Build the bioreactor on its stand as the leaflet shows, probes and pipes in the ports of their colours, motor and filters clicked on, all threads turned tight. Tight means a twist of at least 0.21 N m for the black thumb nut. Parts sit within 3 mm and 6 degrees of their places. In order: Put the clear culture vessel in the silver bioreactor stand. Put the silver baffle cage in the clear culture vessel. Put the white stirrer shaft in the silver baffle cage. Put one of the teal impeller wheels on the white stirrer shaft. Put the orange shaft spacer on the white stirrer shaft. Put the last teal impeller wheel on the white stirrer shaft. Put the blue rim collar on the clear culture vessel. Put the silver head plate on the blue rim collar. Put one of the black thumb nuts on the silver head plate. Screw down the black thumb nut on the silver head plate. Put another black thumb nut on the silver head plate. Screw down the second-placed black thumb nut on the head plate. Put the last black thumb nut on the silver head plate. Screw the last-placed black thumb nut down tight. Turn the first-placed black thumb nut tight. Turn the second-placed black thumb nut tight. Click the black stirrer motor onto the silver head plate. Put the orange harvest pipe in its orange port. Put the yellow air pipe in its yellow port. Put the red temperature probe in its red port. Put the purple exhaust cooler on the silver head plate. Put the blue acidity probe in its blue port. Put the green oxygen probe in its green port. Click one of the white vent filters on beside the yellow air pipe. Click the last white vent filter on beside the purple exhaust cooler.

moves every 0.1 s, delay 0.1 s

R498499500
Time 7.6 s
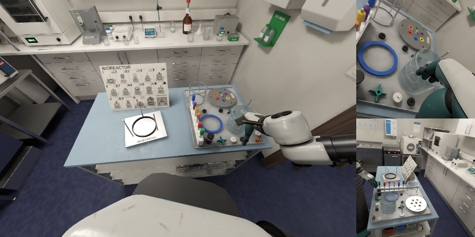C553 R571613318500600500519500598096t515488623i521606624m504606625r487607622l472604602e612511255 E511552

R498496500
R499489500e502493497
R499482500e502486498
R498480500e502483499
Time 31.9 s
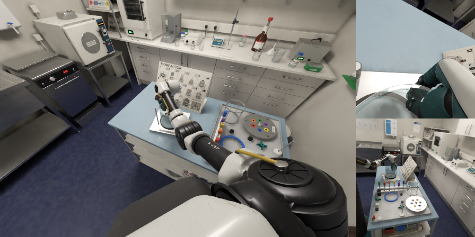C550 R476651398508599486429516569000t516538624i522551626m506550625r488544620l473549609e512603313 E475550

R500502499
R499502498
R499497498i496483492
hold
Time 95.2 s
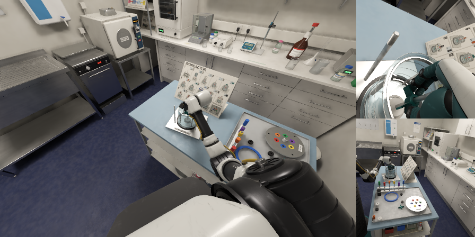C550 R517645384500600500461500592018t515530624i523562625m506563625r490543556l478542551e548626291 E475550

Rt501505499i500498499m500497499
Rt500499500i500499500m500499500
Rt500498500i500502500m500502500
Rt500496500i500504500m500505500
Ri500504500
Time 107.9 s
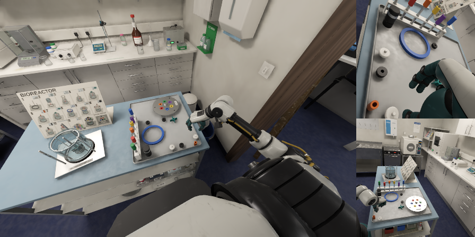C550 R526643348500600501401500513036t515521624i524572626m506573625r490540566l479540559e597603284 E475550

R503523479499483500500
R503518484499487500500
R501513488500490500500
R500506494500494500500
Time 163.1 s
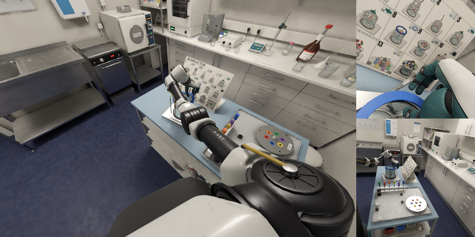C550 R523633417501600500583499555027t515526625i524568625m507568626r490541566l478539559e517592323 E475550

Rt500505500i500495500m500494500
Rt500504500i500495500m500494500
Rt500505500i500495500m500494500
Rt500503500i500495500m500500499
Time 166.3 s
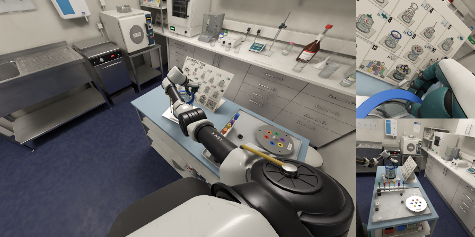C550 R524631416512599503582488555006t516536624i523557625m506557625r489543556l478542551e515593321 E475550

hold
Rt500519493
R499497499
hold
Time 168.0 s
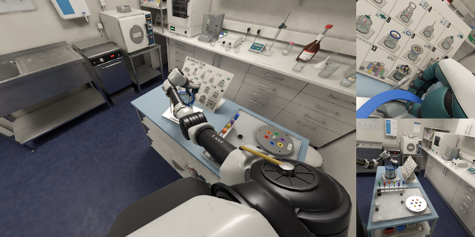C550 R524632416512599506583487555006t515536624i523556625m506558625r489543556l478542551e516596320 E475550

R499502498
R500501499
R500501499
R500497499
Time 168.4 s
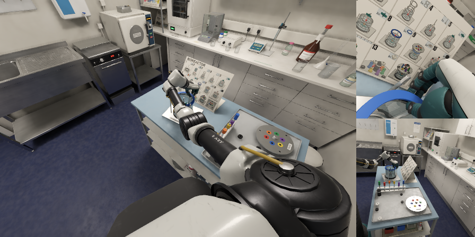C550 R524633416512599506583487555006t515536624i523556625m506558625r489543556l478542551e516596320 E475550

hold
hold
hold
hold
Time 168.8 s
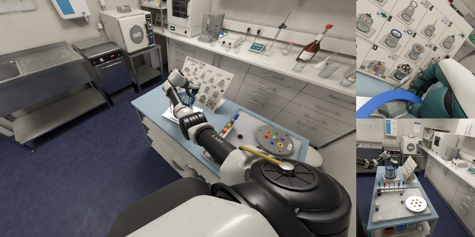C550 R524633416511599506583487555006t515536624i523556625m506558625r489543556l478542551e516596320 E475550

hold
Rt500511496i499494498m500493497
Rt500502500i500499500m500499500
Rt500498500i500502500m500502500
Rt500497500i500504500m500504500
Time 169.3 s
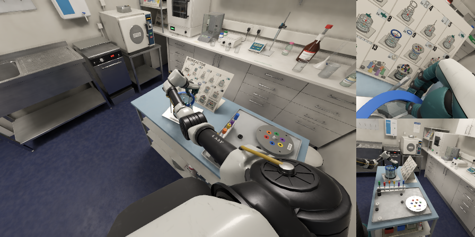C550 R524633416512599506583487555008t515535624i523557625m506558625r489543556l478542551e516596320 E475550

Rt500493500i500509500m500508500r500499501l500499501
Rt500490500i500510500m500509500r501497503
Rt500493500i500507500m500506500r500498506l501498505
Rt500497500l501499503
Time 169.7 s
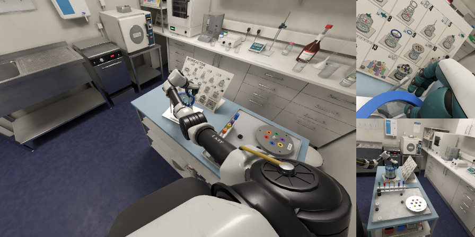C550 R524633416511599506583487555023t515528625i523565625m506566625r490541557l478541551e516596320 E475550

Rr500500503l501499506
Rt500501500r500500502
Rr500500502l501499504
Rr500500502l500500502
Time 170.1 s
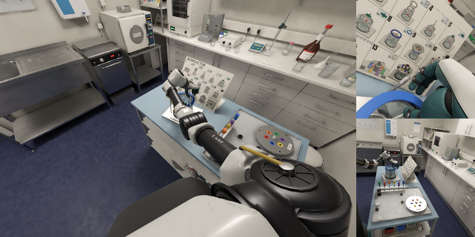C550 R524633416511599506583487555029t515525625i523568625m506568625r490540562l479539558e516596320 E475550

Rr500500502
Rr500500502
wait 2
R500491498
R500481498
R506473497500496500500
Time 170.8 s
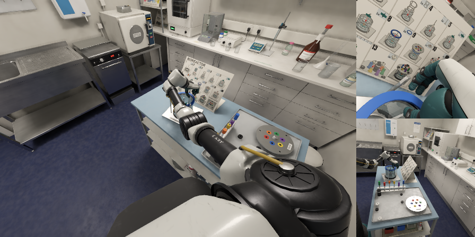C550 R524632416511599506583487555028t515525624i523568625m506568625r490540566l478539560e516596320 E475550

R514471495499491501500
R525480492499484501500
R532492491499478502500
R533502491499477501500
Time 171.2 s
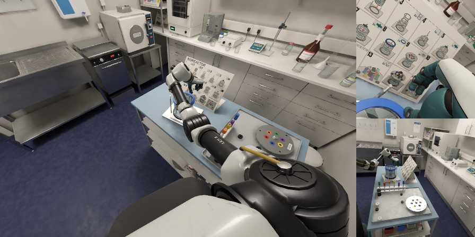C550 R530623414510599507576488564028t515525624i523568625m506568625r490540566l478539560e521600319 E475550

R530503492499479501500
R524503492499482501500
R520502494499485501500
R516502495499488501500
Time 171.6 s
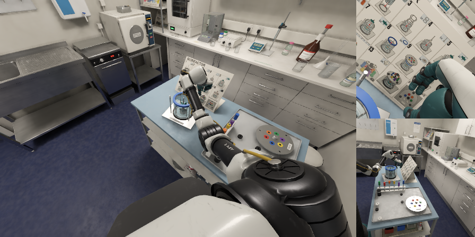C550 R541624412506600508554490584028t515525624i523568625m506568625r490540566l478539560e537610314 E475550

R513501495500491501500
R508500496500494500500
hold
R499498499500500500500
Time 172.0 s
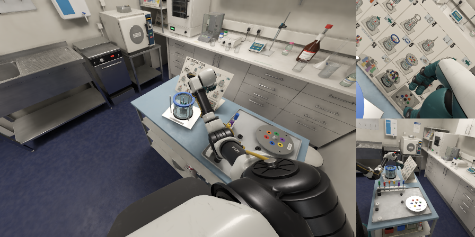C550 R547626410504600508541491591028t515525624i523568625m506568625r490540566l478539560e546612311 E475550

hold
hold
R500498498t500499500i500501500
Rt500493501i500509502m500504501r500500503
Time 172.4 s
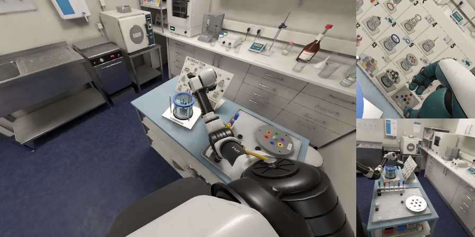C550 R547626410504600508541491591028t515525624i523568625m506568625r490540566l478539560e546612311 E475550

Rt500481502i500520502m500516502r500500520l501497510
Rt500470500i498531499m499525502r497521547l500505533
Rt500471497i498527497m498527500r496553551l496534547
Rt501481496m498521498r497564531l491563531
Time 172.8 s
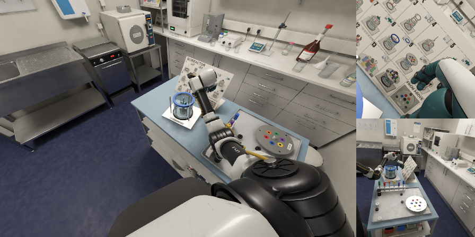C550 R547626410504600507541491591065t515507627i523589627m506584627r490541591l480536574e546612311 E475550

Rm499513498r501538509
Rr502516498l499528495
Rt500499500r501508499l501511495
hold
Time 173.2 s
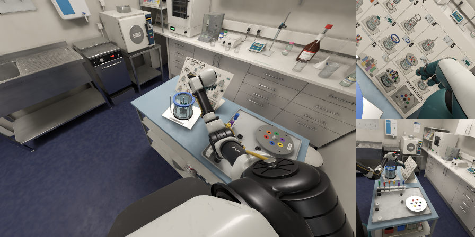C550 R547626410504600507541491591096t515488623i522605624m504605626r488600623l471598606e546612311 E475550

Rl499504498 B500500498
B500500488
B500500472
B500500457
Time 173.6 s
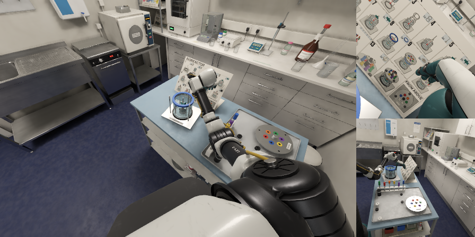C550 R547626410504600507541491591096t515488623i522605624m504606626r488607622l472604602e547612311 E475550

B500500445
B500500435
B500500429
B500500430
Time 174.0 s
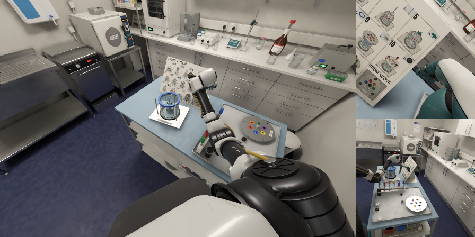C550 R547626410504600507541491591096t515488623i522605624m504606626r488607622l472604602e547612311 E475550

B500500434
B500500442
B500500452
B500500467
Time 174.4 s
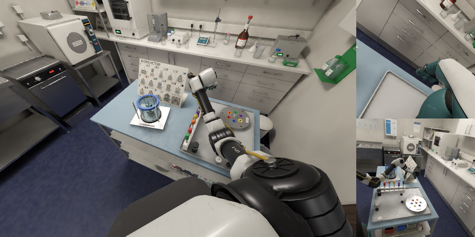C550 R547626410504600507541491591096t515488623i521605624m504606626r488607622l471604602e546612311 E475550

B500500483
hold
hold
hold
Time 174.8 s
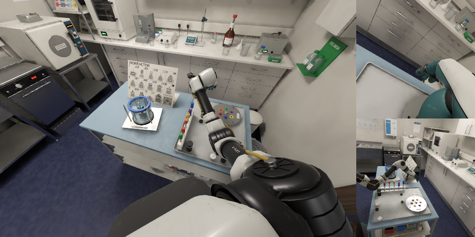C550 R547626410504600508541491591096t515488623i521605624m504606626r488607622l471604602e546612311 E475550

hold
hold
R509503497500494500500t500504501i500498501m500498500r500498500l501498501
R518508495499487500500t500517502i500488501m500489500r500488500l501491505
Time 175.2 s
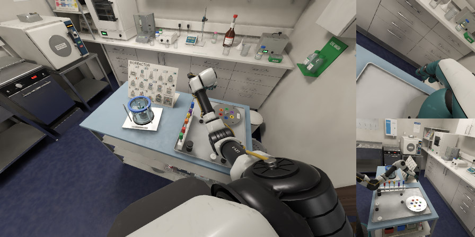C550 R547626410504600507541491591096t515488623i521605624m504606626r488607622l471604602e546612311 E475550

R530514492499479501500t500516501m500489500l501492504
R537518491498473501500t500513500i500489500m500489500r500490499l500493503
R543522489498468501500t500510500i500489500m500489500r500489500l500492503
R545523488498465501500t500513500i500488500m500488500r500489500l500491502
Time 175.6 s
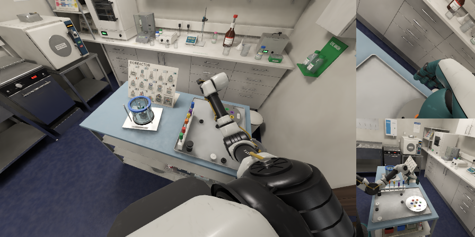C550 R557632408502600506516494598074t515505624i521593626m504594626r488595622l473595607e565611306 E475550

R545523488498465501500t500507500i500489500m500488500r500488500l500485502
R543522490498467500500t500504500i500491500m500489500r500489500l500491501
R539519491498471500500t500502500i500495500m500495500r500495500l500495500
R534517492499475500500i500497500m500496500r500496500l500497500
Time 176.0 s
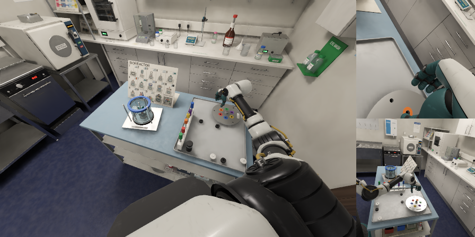C550 R574642404500600503469497595049t515515625i521578626m504579626r488580622l472580610e587601300 E475550

R529513493499479500500t500503500
R523511494499482499500i500497499m500498499
R518508495499486499500t500509499i499494499m500497499
R511506495500489500500t500501500i499500500m499500500
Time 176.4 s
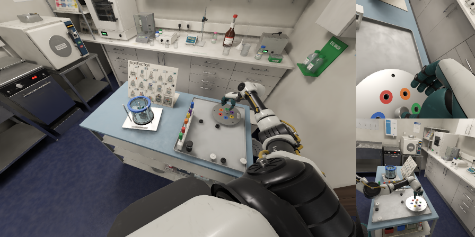C550 R587648402500600501442499581043t515517625i521575625m504575625r488576622l472578610e589594304 E475550

R505502496500494500500
Ri500503500
hold
hold
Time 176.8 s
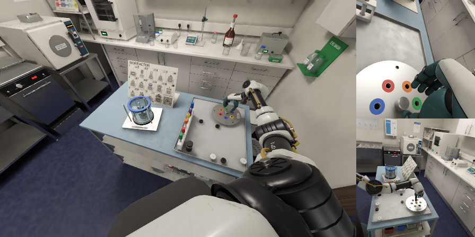C550 R591651401500600500434500575041t515519625i521575625m504575625r488576622l472578610e587593307 E475550

R500503499
R500508499
R499512498
R500512498
R500512498
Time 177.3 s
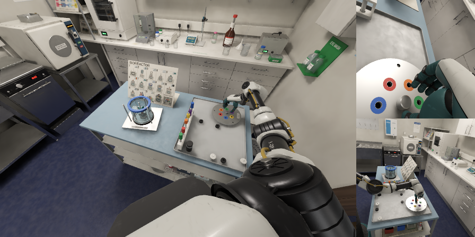C550 R591654401500600500434500575041t515519625i521575625m504575625r488576622l472578610e585593309 E475550

R499510498
R498509498
R498507498
R499505497
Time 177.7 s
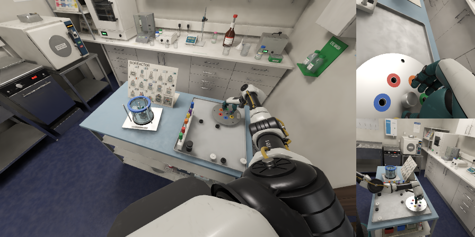C550 R591659401500600500434500575041t515519625i521575625m504575625r488576622l472578610e581594311 E475550

R499503497
hold
hold
hold
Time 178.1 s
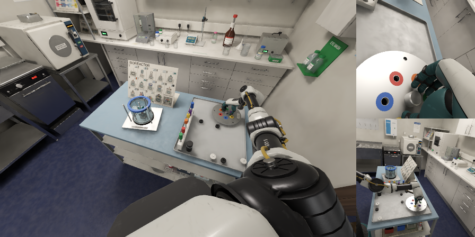C550 R591662401500600500434500575041t515519625i521575625m504575625r488576622l472578610e580594312 E475550

Rt500506500i500496501m500495500r500495500l500496500
hold
Rt500506500i500495500m500495500r500495500l500496500
Rt500505500i500493500m500495500r500495500l500496500
Rt500505500i500493500m500495500r500495500l500495500
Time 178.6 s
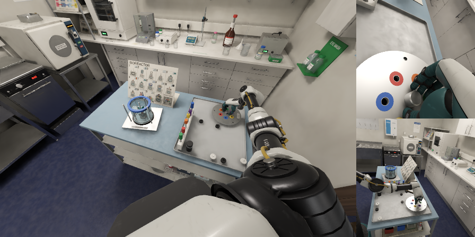C550 R591662401500600500434500575031t515524625i521571626m504570625r488571622l472574610e580594312 E475550

Rt500505500i500494500m500495500r500495500l500495500
Rt500505500i500493500m500495500r500495500l500495500
Rt499500500i500498500m500495500r500495500l500494500
Ri500499499m500495500r500495500l500494500
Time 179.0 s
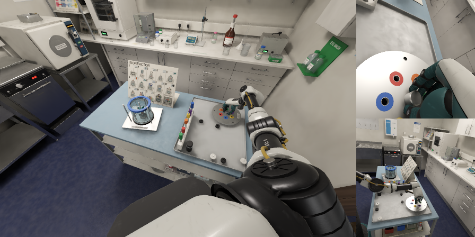C550 R591662401500600500434500575020t515529625i521565626m504564625r488565622l472568610e580594312 E475550

Rt500507498i500493498m501499499r500492500l500492500
Rt502518495i500487497m501497498
Rt502524492i500484495m501495497
Ri499485495
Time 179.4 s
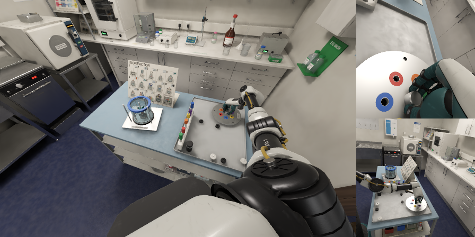C550 R591662401500600500434500575018t515530625i521563626m504562625r488556622l472559610e580594312 E475550

Rt502524491i499483494m500494497
Rt502527489i499482493m500493497
Rt503529488i499480493m500492497
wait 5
R499491498
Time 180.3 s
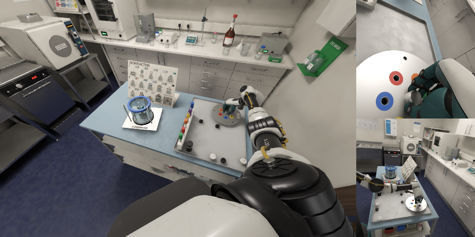C550 R591662401500600500434500575016t516532624i523564626m503561625r488555622l472558610e580594312 E475550

R498483498
R497473498500501499500
R495465498500502499500i497478492
R487458498500507500500
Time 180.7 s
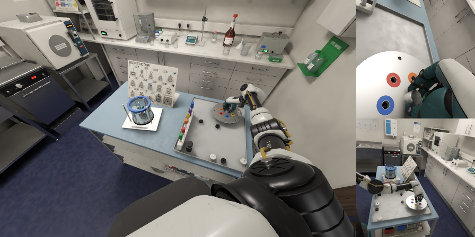C550 R590656400500600500435501576015t514532624i523563627m503562626r488555622l472558610e583594309 E475550

R478456499501512500500
R468457499501516500500
R462459500500519500500
R460462501500520501500t506527489m501491496
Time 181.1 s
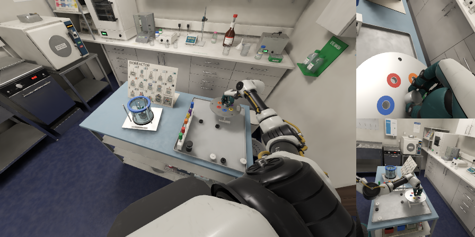C550 R581641401501600500449500586016t514532624i522564627m503562625r488555622l472558610e591594301 E475550

R458465501500521501500
R458469501500522500500
R458471501501522500500
R458475501500522500500
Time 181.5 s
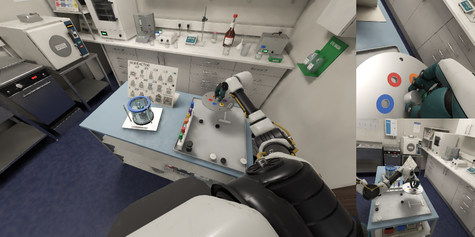C550 R565629402501600500477500597016t515532624i522564627m503562625r488555622l472558610e587599301 E475550

R459477501500522500500
R458480501500522500500
R458482501500522500500
R458484500500521500500
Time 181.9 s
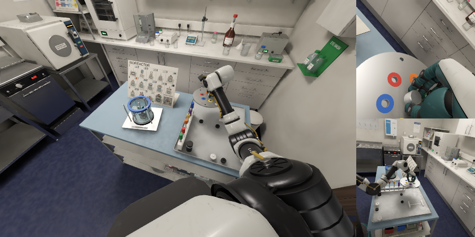C550 R549622403500600500507500600016t515532624i522564627m503562625r488555622l472558610e566609307 E475550

R459486500500521499500
R459488500500521499500
R458490500500522499500
R458492501500522499500
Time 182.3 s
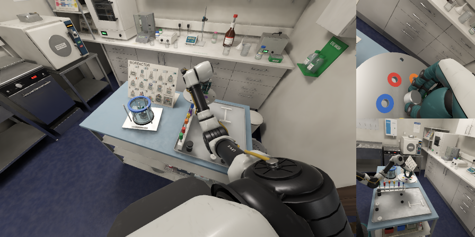C550 R533618403500600500537500593016t516532624i522564627m503562625r488555622l472558610e540611312 E475550

R459493501500521499500
R461493500500520499500
R464493499500519500500
R467494500500517500500
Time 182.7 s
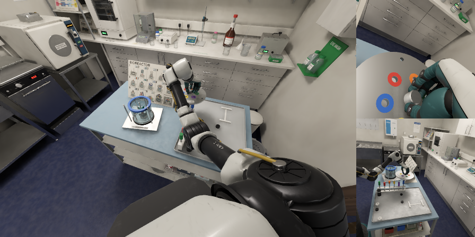C550 R517617404501600500562500578016t516532624i522564627m503562625r488555622l472558610e519605314 E475550

R471494500500515500500
R474494499500513500500
R477494499501512500500
R481495499501510500500
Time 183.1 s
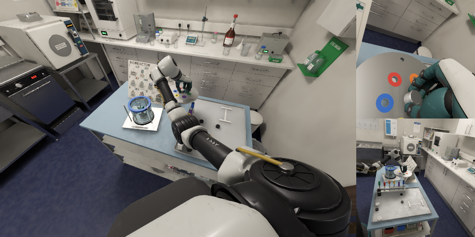C550 R506616405500600499577500564016t516532624i522564627m503561625r488555622l472558610e508597316 E475550

R484495499500508500500
R488495499500507500500
R491495499500505500500
R495495498
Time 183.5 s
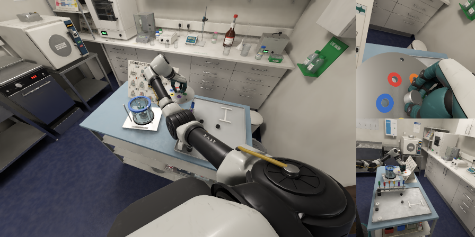C550 R500616405500600500584500554016t516532624i522564627m503562625r488555622l472558610e503590317 E475550

Ri498477490
hold
hold
hold
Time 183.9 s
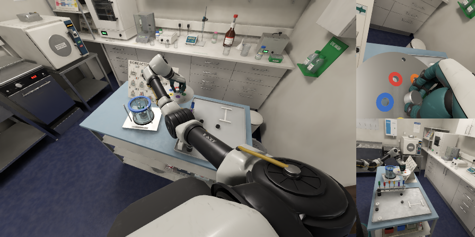C550 R499616405500600500585500553016t516532624i520564626m503561625r488555622l472558610e502589318 E475550

hold
hold
R500496498
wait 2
B500500504
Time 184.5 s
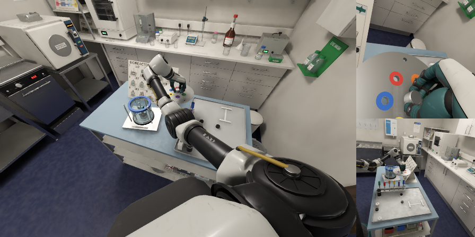C550 R499616405500600500585500553016t517532624i520564626m503561625r488555622l472558610e502589318 E475550

B500500516
B500500532
Rt502527490i500477492m501493497 B500500547
B500500559
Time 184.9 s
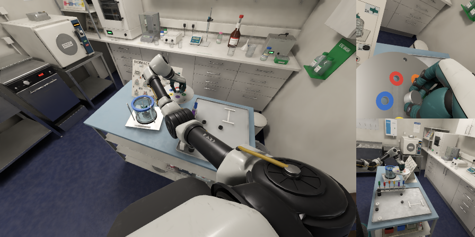C550 R499616405500600500585500553016t517532624i520564626m503561625r488555622l472558610e502589318 E475550

B500500566
B500500568
B500500563
B500500554
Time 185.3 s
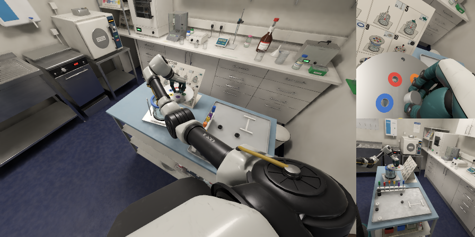C550 R499616405500600500585500553016t516531625i521563627m503561625r488555622l472558610e502589317 E475550

B500500541
B500500526
hold
hold
